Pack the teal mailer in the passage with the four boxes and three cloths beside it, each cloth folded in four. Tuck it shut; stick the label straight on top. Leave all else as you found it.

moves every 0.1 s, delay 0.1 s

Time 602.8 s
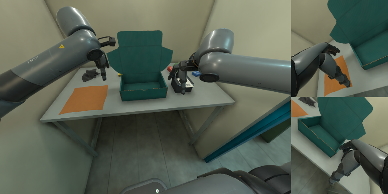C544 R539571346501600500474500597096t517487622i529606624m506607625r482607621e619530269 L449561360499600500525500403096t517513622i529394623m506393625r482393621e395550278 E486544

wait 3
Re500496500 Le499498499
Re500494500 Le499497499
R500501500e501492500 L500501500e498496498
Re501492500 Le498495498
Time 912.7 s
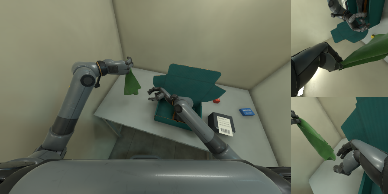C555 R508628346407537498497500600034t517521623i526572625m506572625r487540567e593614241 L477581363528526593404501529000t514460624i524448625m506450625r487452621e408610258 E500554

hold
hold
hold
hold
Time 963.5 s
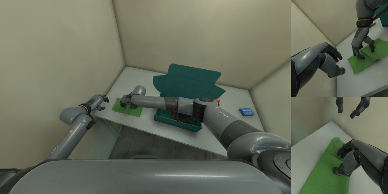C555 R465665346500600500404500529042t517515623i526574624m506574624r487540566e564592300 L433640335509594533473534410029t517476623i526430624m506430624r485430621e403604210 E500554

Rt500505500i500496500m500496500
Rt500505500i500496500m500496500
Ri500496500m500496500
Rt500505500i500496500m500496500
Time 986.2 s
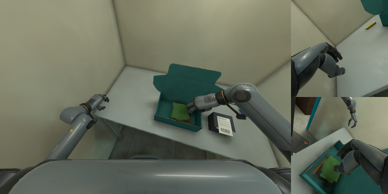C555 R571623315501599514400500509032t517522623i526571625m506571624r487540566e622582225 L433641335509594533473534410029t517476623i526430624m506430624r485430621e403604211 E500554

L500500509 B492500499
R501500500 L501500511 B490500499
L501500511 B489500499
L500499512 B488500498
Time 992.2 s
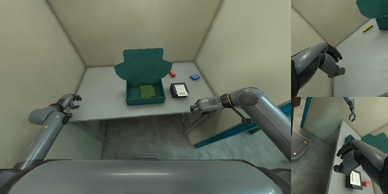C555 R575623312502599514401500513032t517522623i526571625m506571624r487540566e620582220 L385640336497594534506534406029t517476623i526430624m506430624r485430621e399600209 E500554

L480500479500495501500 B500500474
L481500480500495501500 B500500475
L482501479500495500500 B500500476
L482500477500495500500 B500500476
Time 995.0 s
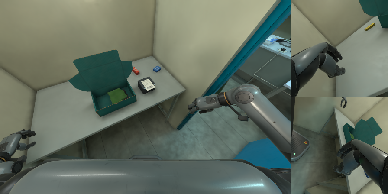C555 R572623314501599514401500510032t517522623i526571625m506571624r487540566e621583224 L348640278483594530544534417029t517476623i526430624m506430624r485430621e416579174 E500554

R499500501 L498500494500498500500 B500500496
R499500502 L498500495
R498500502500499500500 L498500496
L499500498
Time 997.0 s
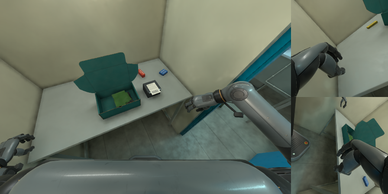C555 R568623316501599514400500506032t517522623i526571625m506571624r487540566e622583229 L350640273484594531541534415029t517476623i526430624m506430624r485430621e417574171 E500554

R499500501 L505500500500503500500e502500499 B514500516
L506500500500503500500e502501499 B515500517
R499500501 L506500501500503500500e502501499 B515500517
R499500501500499500500 L506500501500503500500e502500499 B516500518
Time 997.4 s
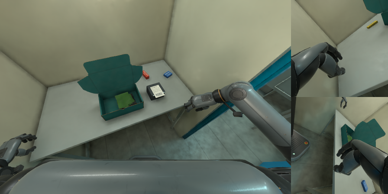C555 R568623317501599514400500506032t517522623i526571625m506571624r487540566e622583230 L352640273486594531537535414029t517476623i526430624m506430624r485430621e418574171 E500554

L507500502500503500500e502501500 B516500518
R499500500 L507500501500503500500e503501499 B517500519
R499500500 L507500501500504500500e503501499 B517500519
R499500501 L507500500500504500500e502500499 B517500520
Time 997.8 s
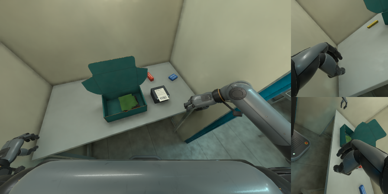C555 R568623317501599514400500505032t517522623i526571625m506571624r487540566e622583230 L355640274487594532533535412029t517476623i526430624m506430624r485430621e419575170 E500554

L507499501500504499500e502500499 B517500520
L507500501499504499500e501500500 B518501520
L508500502500504500500e501500500 B518500519
L508501503500503500500e501500499 B517500518
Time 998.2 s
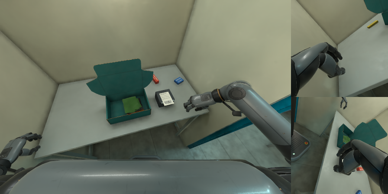C555 R567623317501599514400500505032t517522623i526571625m506571624r487540566e622583230 L358640274489594533527534410029t517476623i526430624m506430624r485430621e420575170 E500554

R501500499 L508500503500504500500e500500500 B517500518
R500499499 L508499500500504500500e502500499 B518501520
L507499500500503500500e503501499 B517501520
L507501501500503500500e502500499 B517501519
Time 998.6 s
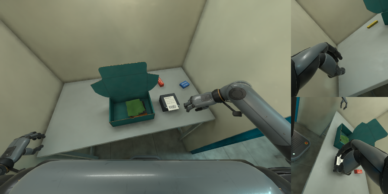C555 R567623317501599514400500505032t517522623i526571625m506571624r487540566e622583230 L362640275491594533522535409029t517476623i526430624m506430624r485430621e421575170 E500554

L508500503500504500500 B517500517
R501500499 L508500502500504500500 B517500517
L508500502500504500500e501501500 B515500517
L507500500500504500500e503503500 B515501518
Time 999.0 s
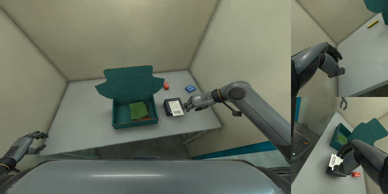C555 R568623317501599514400500505032t517522623i526571625m506571624r487540566e622583230 L365640276492594534517535408029t517476623i526430624m506430624r485430621e421575170 E500554

L506499500500503500500e502502500 B515501517
L506500501500503500500e500501501 B515500516
R502500500500501500500 L508500503500504499500 B514500514
R502500499 L508500503500504499500 B513500514
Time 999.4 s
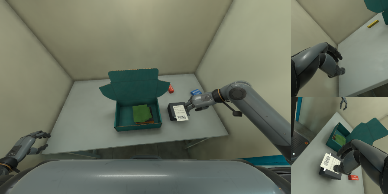C555 R568623317501599514400500505032t517522623i526571625m506571624r487540566e622583230 L368640276494594534512535407029t517476623i526430624m506430624r485430621e422576170 E500554

L506500501500503500500 B513500514
L505500500500503500500 B512500514
R501500500 L505500501500503500500 B511500513
R501500499 L505500502500502500500 B510500512
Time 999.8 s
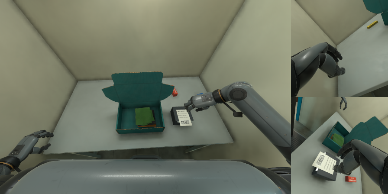C555 R568623317501599514400500506032t517522623i526571625m506571624r487540566e622583229 L371640277496594534508534406029t517476623i526430624m506430624r485430621e422576170 E500554

R502500498 L505500502500502500500 B510500510
R502500498500501500500 L505500501500502500500 B509500509
L505499502500502500500 B508500509
R501500499 L504500501500502500500 B507500508
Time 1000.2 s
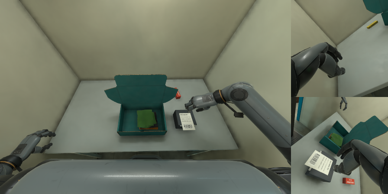C555 R569623316501599514400500506032t517522623i526571625m506571624r487540566e622583228 L374640278497594535505535406029t517476623i526430624m506430624r485430621e422576170 E500554

L503500501500502500500 B506500507
R502500499 L503500502500502500500 B505500505
R502499498500501500500 L503500502 B504500504
R502500498 L503500502500501500500e496497500 B503500503
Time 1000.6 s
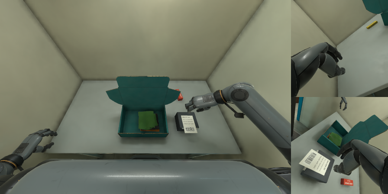C555 R569623316501599514400500507032t517522623i526571625m506571624r487540566e622583228 L375640279498594534502534406029t517476623i526430624m506430624r485430621e422576170 E500554

L502500502500501500500 B502500503
R501499499 L501500501
R502499499 L501500502
R503500498500501500500 L502499502500501500500
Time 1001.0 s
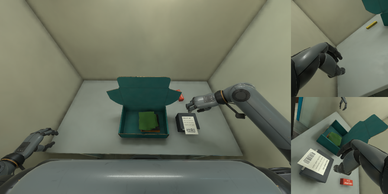C555 R570623315501599514400500508032t517522623i526571625m506571624r487540566e622583227 L376640279499594534501534406029t517476623i526430624m506430624r485430621e420575170 E500554

hold
L500500501
hold
hold
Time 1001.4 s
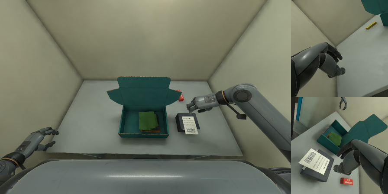C555 R571623315501599514400500509032t517522623i526571625m506571624r487540566e621583226 L376640280499594534500534406029t517476623i526430624m506430624r485430621e420575171 E500554

L500500500
hold
hold
R506505515501498500500t500496500i500504500m500504500
R512510529501495500500t500498500i500503500m500503500
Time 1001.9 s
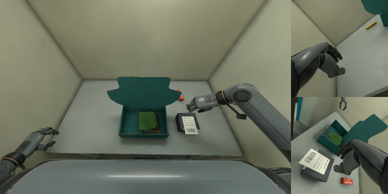C555 R571623316501599514400500508032t517522623i526571625m506571624r487540566e622583226 L376640280499594534500534406029t517476623i526430624m506430624r485430621e420575171 E500554

R514511536502494500500t500493500i501507500m500507500
R513512536502494500500t500498500i500502500m500502500
R511512534502494500500t500493500i501506500m500506500
R509511533502494500500t500493500i501506500m500506500
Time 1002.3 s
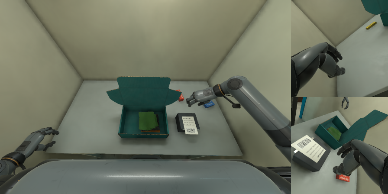C555 R576628330500599516400500499043t517517623i526577625m506577624r487540566e621584239 L376640280499594534500534406029t517476623i526430624m506430624r485430621e420575170 E500554

R506512532502495500500
R503513532501496500500
R500514533500496500500
R498514532500496499500
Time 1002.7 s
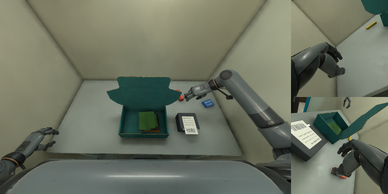C555 R579634345498599517400499492055t516511624i527583625m506583624r487540566e618587254 L376640280499594534500534406029t517476623i526430624m506430624r485430621e420575171 E500554

R497514531501496499500
R496514530501496500500
R495515528500496500500
R494517527500496500500
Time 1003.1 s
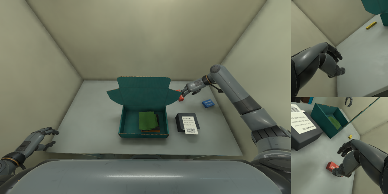C555 R577640358497599517401499485055t516511624i527583625m506583624r487540566e611590268 L376640280499594534500534406029t517476623i526430624m506430624r485430621e420575171 E500554

R493518524
R492520520
R491521517501500499500
R491520515
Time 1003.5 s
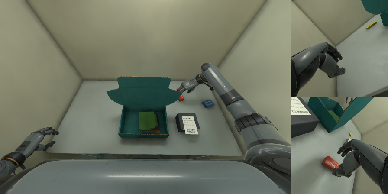C555 R574648368496599516402499482055t516511624i527583625m506583624r487540566e602590280 L376640280499594534500534406029t517476623i526430624m506430624r485430621e420575170 E500554

R494512509
R498504503
hold
hold
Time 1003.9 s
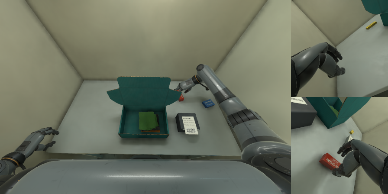C555 R572653372497599517402500482055t516511624i527583625m506583624r487540566e597591285 L377640280499594534500534406029t517476623i526430624m506430624r485430621e420575170 E500554

hold
hold
R500507501t500501500
R500514502i500499500m500499500
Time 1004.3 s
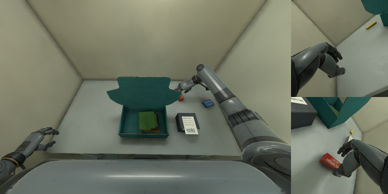C555 R572653372497598517402500482055t516511624i527583625m506583624r487540566e597591285 L376640280499594534500534406029t517476623i526430624m506430624r485430621e420575170 E500554

R500516503500499500500
R501515503t500501500i500498500m500498500
R500516502500499500500t500505500
R500515501t500501500i500500499m500500501
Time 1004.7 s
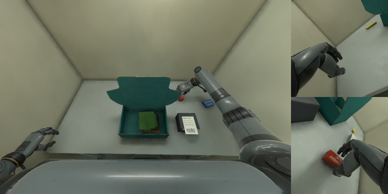C555 R572660373497598517402500481053t517512624i527581625m506581624r487540566e594591287 L376640280499594534500534406029t517476623i526430624m506430624r485430621e420575170 E500554

R500509501m500500501
Rm500499500
R500500500m500499499
hold
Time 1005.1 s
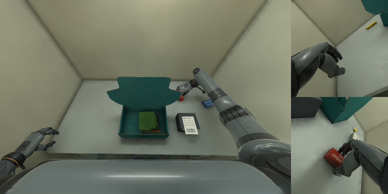C555 R572663373497598517402500481052t516513623i527582624m506581625r487540566e591591289 L376640280499594534500534406029t517476623i526430624m506430624r485430621e420575170 E500554

Rt500503500i500497501m500497500
Rt500508500i499491501m500491500
Rt500512500i499488500m500488500
Rt500511500i499488500m500488500
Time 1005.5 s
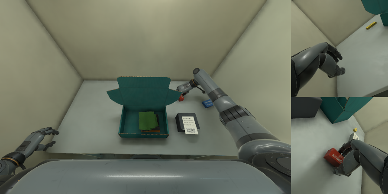C555 R572663373497598517402500481042t516517624i526576625m506575624r487540566e591591289 L376640280499594534500534406029t517476623i526430624m506430624r485430621e420575170 E500554

Rt500510500i499488500m500488500
Rt501501500i500498500m500499500
Rt501509498i500498499m500497498r500500498
Rt502518495i500496497m500495496r500500497
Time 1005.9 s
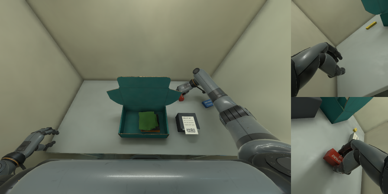C555 R572663373497598517402500481031t516521624i525568625m506568625r487540566e591591289 L377640280499594534500534406029t517476623i526430624m506430624r485430621e420575171 E500554

Rt502520495i500493498m500492497
Rt502520495i499489498m500489497r500500497
Rr500500497
hold
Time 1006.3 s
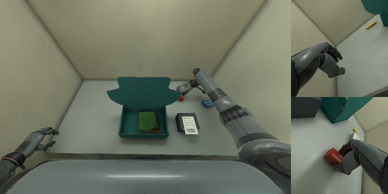C555 R572663373497598517402500481028t517524623i526569625m506569625r487540563e591591289 L376640280499594534500534406029t517476623i526430624m506430624r485430621e420575170 E500554

Rt501519495i499489497m500489496r500500497
hold
hold
R502489498r500501498
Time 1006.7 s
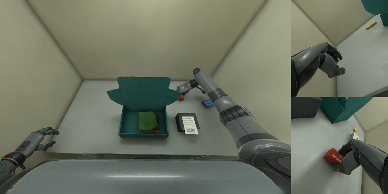C555 R572663373497598517402500481028t516524623i525568625m506568625r487540559e591591289 L376640280499594534500534406029t517476623i526430624m506430624r485430621e420575170 E500554

R504479495
R506475492
R507476489i499490498r500501499
R508476486500501500500
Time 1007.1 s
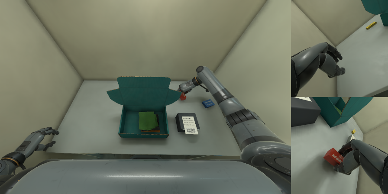C555 R574655371497598517402500481028t516524623i525568625m506568625r487541558e596591285 L376640280499594534500534406029t517476623i526430624m506430624r485430621e420575171 E500554

R509476483500502500500
R511477480500502501500
R511478477500502501500e523494475
R509480474499503500500
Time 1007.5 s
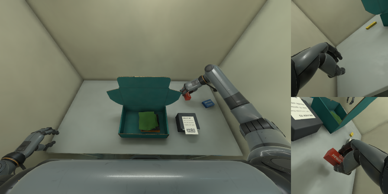C555 R578645363497598518401500484028t516524623i525569625m506568625r487542557e605591276 L376640280499594534500534406029t517476623i526430624m506430624r485430621e420575170 E500554

R507483471499503500500
R503487469
R499490468500501501500
R496493466
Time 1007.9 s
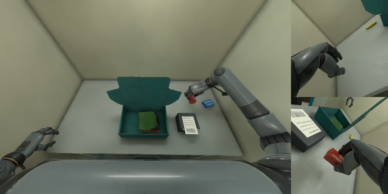C555 R580638350498598518401500487028t516524623i525569625m506568625r487542557e614589263 L376640280499594534500534406029t517476623i526430624m506430624r485430621e420575171 E500554

R493496464499501500500
R491498463499502500500
R489498464
R485499467
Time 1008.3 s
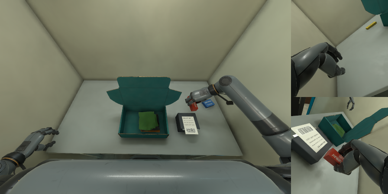C555 R577636334498598518401500489028t516524623i525569625m506568625r487542557e619587248 L376640280499594534500534406029t517476623i526430624m506430624r485430621e420575170 E500554

R481499472500501500500
R474500478500502500500
R468500483499502500500
R462500488499502501500
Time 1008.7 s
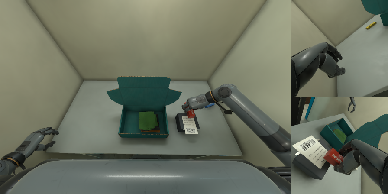C555 R568636323499598518400500491028t516524623i525569625m506568625r487542557e621586237 L376640280499594534500534406029t517476623i526430624m506430624r485430621e420575171 E500554

R459501491500502501500
R457500493500502500500
R458500495500502500500
R460500496500502500500
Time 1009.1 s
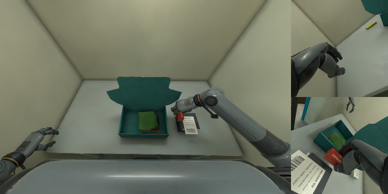C555 R550636319499599517400500495028t516524623i525569625m506568625r487542557e619589238 L376640280499594534500534406029t517476623i526430624m506430624r485430621e420575171 E500554

R465501496500502501500
R479500497
hold
R500500500
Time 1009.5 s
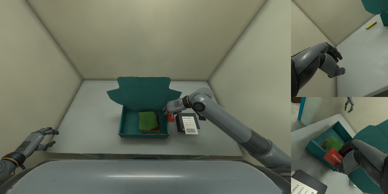C555 R538636317499599517400500497028t516524623i525569625m506568625r487542557e616594242 L377640280499594534500534406029t517476623i526430624m506430624r485430621e420575170 E500554

hold
R499500500500501500500
R490501499500507500500
R481502499500512500500
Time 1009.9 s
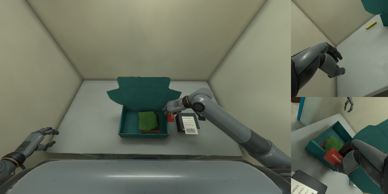C555 R538636317499599517400500499028t516524623i525569625m506568625r487542557e615594242 L376640280499594534500534406029t517476623i526430624m506430624r485430621e420575170 E500554

R479501498500515499500
R481501499501516499500
R483502499501515500500
R485502499500515500500
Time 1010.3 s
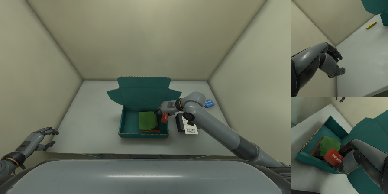C555 R530637317504598517402500521028t516524623i525569625m506568625r487542557e611600241 L377640280499594534500534406029t517476623i526430624m506430624r485430621e420575171 E500554

R486502500500515500500
R485502500500516500500
R485502500500516500500
R485502500500515500500e476518493
